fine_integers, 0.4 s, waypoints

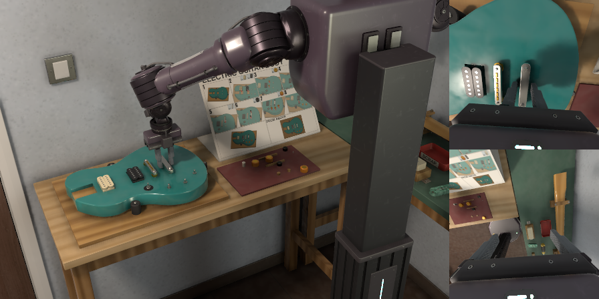R 378 -346 408, 0 0 -100, 0 -100 0, 110. L 480 380 82, 0 0 -100, 9 -100 0, 28. Base. Camera -990 733 1045, 80 -30 -52, -37 -93 -3
37784,-34603,40842,-31411,-1,33,11000,48025,37951,8214,31359,1421,26,2807,0,0,0

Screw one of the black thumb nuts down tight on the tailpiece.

37759,-34598,40842,-31410,0,9,11000,47643,36507,10263,31360,1427,27,2807,-5,2,-1
